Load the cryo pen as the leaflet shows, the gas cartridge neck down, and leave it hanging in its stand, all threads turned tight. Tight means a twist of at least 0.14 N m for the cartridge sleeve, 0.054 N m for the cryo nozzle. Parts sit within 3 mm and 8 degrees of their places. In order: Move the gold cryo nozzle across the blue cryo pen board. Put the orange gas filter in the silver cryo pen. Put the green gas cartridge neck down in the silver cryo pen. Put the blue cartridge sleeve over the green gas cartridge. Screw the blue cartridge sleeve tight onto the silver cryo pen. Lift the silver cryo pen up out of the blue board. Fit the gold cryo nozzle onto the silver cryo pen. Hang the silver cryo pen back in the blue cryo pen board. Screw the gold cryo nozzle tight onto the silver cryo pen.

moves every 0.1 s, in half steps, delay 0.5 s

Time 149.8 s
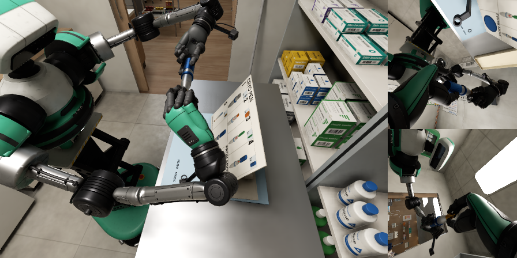C550 R491567334506500600423436505007t515537624i524561625m506558625r490540564l479539557e435614293 L495567365485496401553415495020t515471625i524436625m507436626r490457556l478458551e448573453

R522502496506502578500t502514495r500501497l500501498e466556483 L522498498493498418500
R529502493507502588500t502515495i498491497l500501498 L530498497491498410500
R533502492509502590500t503517494i498490497m500493497r500501498l500501498 L534498496490498409500e476508539
R535500490509502590500t503518493r500501498 L536498496490498409500t505469488i496519492
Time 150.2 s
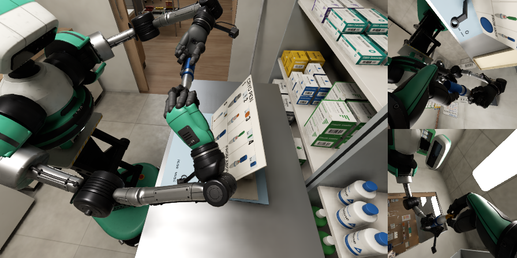C550 R492567334506500600433426504006t515537624i524560625m506556625r490540561l479540555e434617293 L496567365485498401541409496020t514471625i524436625m507436626r490457556l478458551e447573455

R535502492509502590500i497489496m500492496l500501499 L536498498488498409500
R533500490509502590500r499501499l500501499e458516444 L536500498488498409500
R531500491509504588500i497488496m500493497r499501499e460498426 L534500498488496409500
R527498491509504588500e462474409 L530498499486498409500i498518493
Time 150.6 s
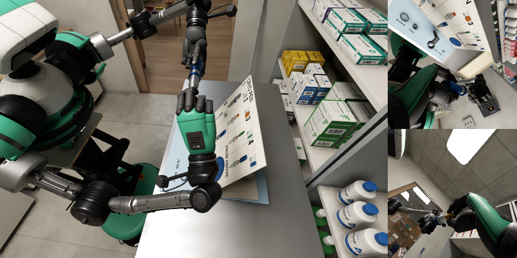C550 R498568334507501600487401502006t515537624i524560625m506556625r490541558l479541552e426628290 L502567364485502401480402501020t514471625i524436625m507436626r490457556l478458551e443574462

R521494494509502588500e467444397 L526498499484500409500
R516492498509500588500e470408387 L522498500484500409500
R510492501507500586500 L516500500485500411500
R504494502507500582500 L510500499487500415500
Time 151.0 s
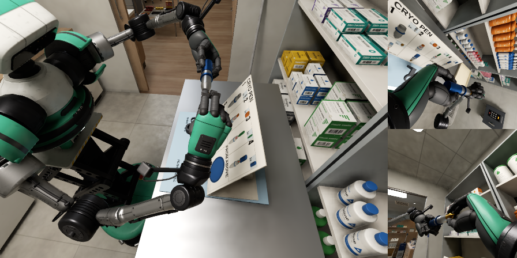C550 R505568333508501600550413497006t515537624i524561625m506556624r490542556l478542551e418631279 L510567363488504401424435507021t515471625i522436625m507436626r490457556l478458551e439580468

R498494500508502580500 L504500498487500419500
R492496501508500580500 L498498498487500419500
R488496503509500584500 L494500501487502415500
R485496506509500588500 L488500505487502413500e497618374
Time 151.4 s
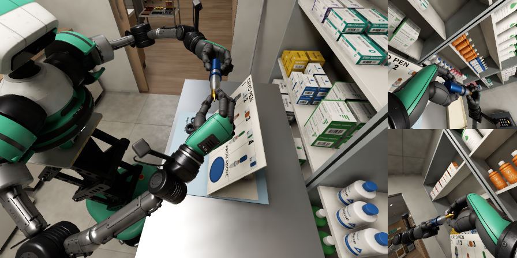C550 R509568333508501600592461493006t515537624i524561626m506555625r490542556l478542551e413614258 L515567362489502401401496511020t515472625i523436625m507436625r490457556l478458551e438592469

R479496506509500589500 L483502506487500411500e499578377
R472494505509500590500 L474498505486502409500e506544389
R466496506509500590500 L468500503486502409500e514516406
R464496506511500589500 L464498504486502409500e521492427
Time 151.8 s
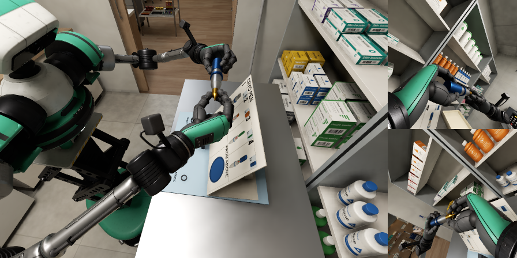C550 R508568332510500600598519491006t515537624i524560626m506555625r490542556l478542551e408589248 L515567362489502401416554510020t515472625i523436625m507436625r490457556l478458551e439621453

R462496506511498589500 L462496506488504407500e526472445
R463498508511498589500 L460498506488504407500e532462458
R463498508511498589500 L460496504488504407500e533454470
R465498508511498589500 L462498504490504409500
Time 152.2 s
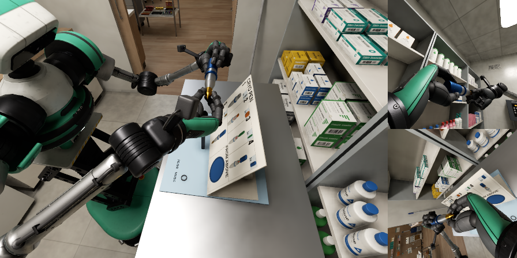C550 R503568333512500599566575492006t515537624i524560626m506556625r490542556l478542551e410577249 L510567363489501401466594504020t515472625i523436625m507436625r490457556l478458551e440632431

R466498506513500589500 L462496504490504409500
R474498505512500579500 L470498503491504418500e528442499
R482500504511498563500 L478498500493502434500e523448512
R490498505506498542500 L488498501495502454500e515462512
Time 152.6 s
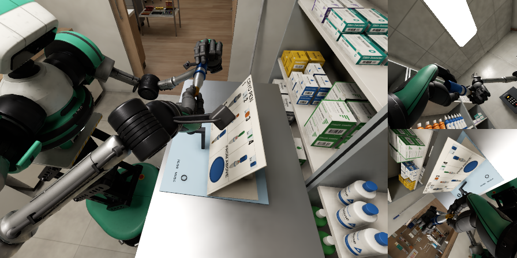C550 R495567334513500599506600499006t515537624i524561626m506556625r490542556l478542551e415572254 L502567364489499401532595496020t515472625i523436625m507436625r490457556l478458551e445625422

R494500505505500524500 L494500501499502472500t500468487m499511495e511474507
R498500502503500512500
L498498498502500496500
Rt508517494m500491496r500501500 Lt498468487m500511496
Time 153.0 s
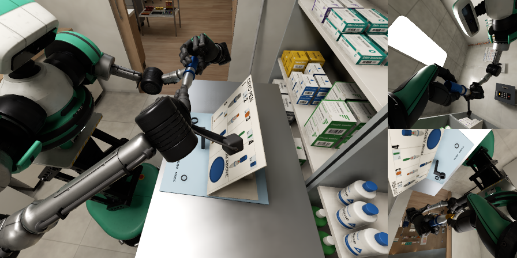C550 R490567335513500599452588506006t513538624i524560625m506557625r490542556l478542551e420571259 L497567365488499401578562490021t518472625i523436625m507437625r490457556l478458551e451615422

hold
hold
hold
hold
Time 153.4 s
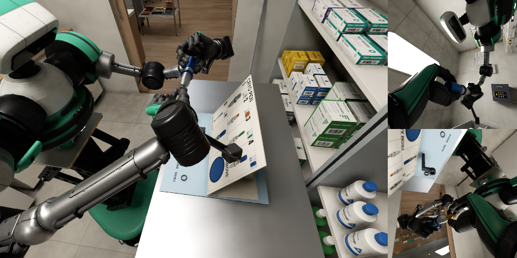C550 R489567335513500599442581507005t512538623i524559625m506557625r490542556l478542551e422571261 L496567365487500401585552489020t518472625i522436625m506437625r490457556l478458551e452611423

R498498500500500504500 L498500498499500494500e503494506
R498498502501500508500t509518493i498488495 L498500498499500488500t498468488e503488510
R500498502503500512500 L498498500499500486500
R500500502503500512500 L498498500499500488500e503488508
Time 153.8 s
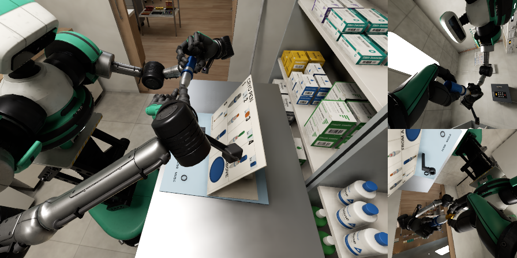C550 R489567335513500599442581507006t512537624i524560625m506556625r490543556l478542551e422571261 L496567365487500401585552489021t517472625i522436625m507437625r490457556l478458551e452611423

L498500498499500492500
hold
hold
Rt511517494m500495497
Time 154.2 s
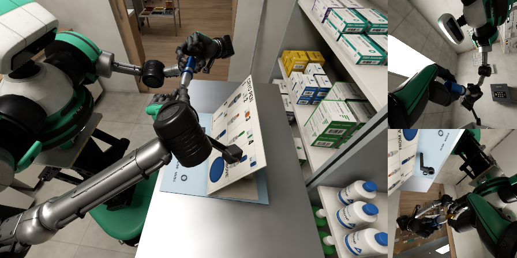C550 R489567335513500599439579508004t512538623i525559625m506555624r490543556l478542551e422571261 L496567365487500401588546488021t516472625i522436625m507437625r490457556l478458551e453610424

hold
hold
Rt506508498i498494498m500497499
Rt500499500i500499500m500499500
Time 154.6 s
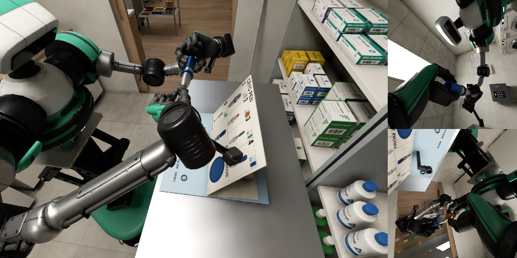C550 R489567335513500599437577509004t513539623i525560625m506555624r490543556l478542551e423572262 L496567365487500401589544488021t515472625i522436625m507437625r490457556l478458551e453609425

Rt500499500i500501500m500501500
Rt500498500i500501500
Rt500498500i499501499m500503500 L500498500i498516494m499513495
Rt500497500i500502499m500504500 L500498500t507469488
Rt501491500i500508499m500511500r500499502l501498502
Rt502487501i499512500m500513501r500498506l500499502
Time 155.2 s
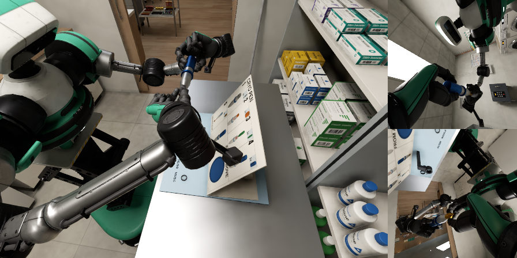C550 R489567335513500599437577509006t512537624i526562626m506555624r490543556l478542551e423572262 L496567365487500401589544488020t511471625i523437625m507436626r490457556l478458551e453609425

Ri498512500m500511501r500499505l501498506 Lt508469488m500515494
Rt502493501i498509500r500499503
Rt501497500i498501500r500500502l500499503
Ri499497500r500500502l500500502 Lt508468488m499514494
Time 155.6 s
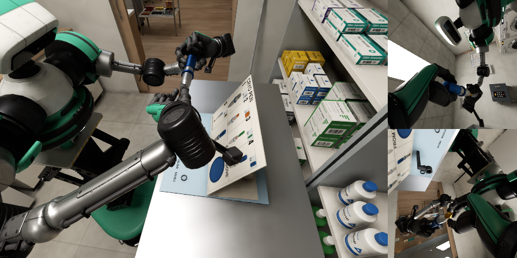C550 R489567335513500599437577509014t512534624i526566625m506560624r490543556l478542551e423572262 L496567365487500401589543488020t509471624i523437624m506435626r490457556l478458551e453609424

Ri500494500r500500503l500500502
Rl501499502
Rr500500502l500500502 Lt509468487
Rr500500502
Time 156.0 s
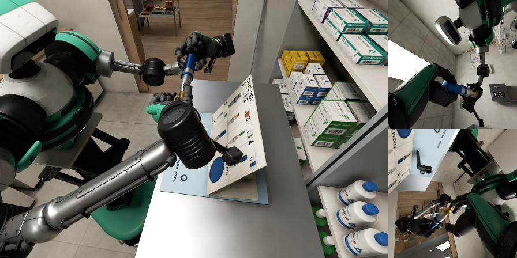C550 R489567335513500599436577509037t515523625i524578625m506571625r490541562l479540557e423572262 L496567365487500401589543488020t511471624i523437624m508435626r490457556l478458551e453609424

Rl500500501
Ri500498501r500499501
hold
hold
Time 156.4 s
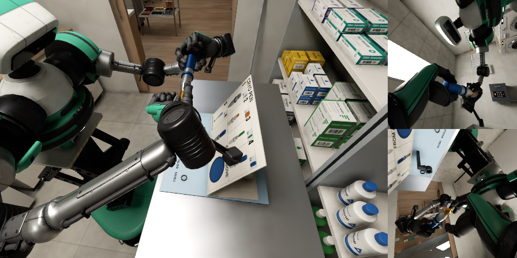C550 R489567335513500599436577509034t515522624i524573625m506571625r490541565l479539559e423572262 L496567365487500401589543488020t511471625i523437624m508435626r490457556l478458551e453609424

hold
hold
R497498494
R497500486i500500499
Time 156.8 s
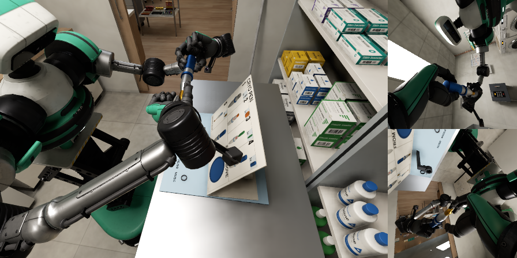C550 R489567335513500599436577509034t515522624i524572626m506571625r490540566l478539560e423572262 L496567365487500401589543488020t515471625i523435625m508435626r490457556l478458551e453609424

R495502476
R494506466498500498500
R491512455493500495500i499500500e478496480 Lt504469488i498518494m498515494
R488520443491500491500 L498500500502500502500
R483528431489498487500 L498504502511500509500
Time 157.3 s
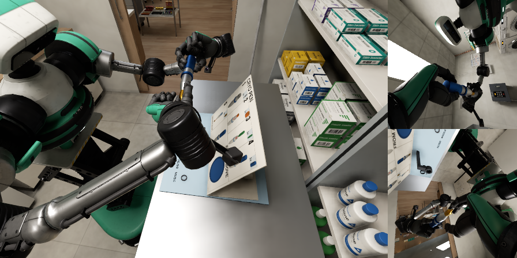C550 R489567334513500599436577509034t515522624i524572626m506571625r490540566l478539560e422572261 L496567365487500401589543488020t515471625i523435625m508435626r490457556l478458551e453609424

R482538425486498485500i500499500 L498508502520500514500
R482542427484498484500i501499500 L496512502528498521500
R483542433482498482500 L496516502537494526500
R484538443484498484500 L496524504546490533500
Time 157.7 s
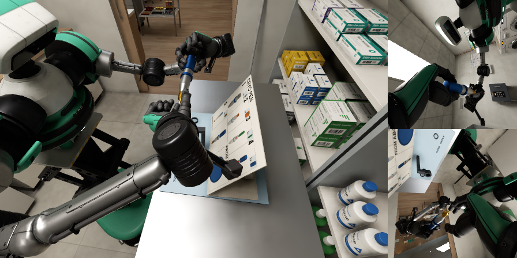C550 R488569326513502599438579507034t515522624i523572625m506571625r490540566l478539560e418572257 L496567365487500401589544488020t516471625i524436625m507436626r490457556l478458551e453609425

R487532455487498487500 L495526507554486537500e491500547
R491522469491498491500 L495530507559482540500e490496555
R494512481493498495500 L494532505561476540500
R497508490 L494534503562470538500
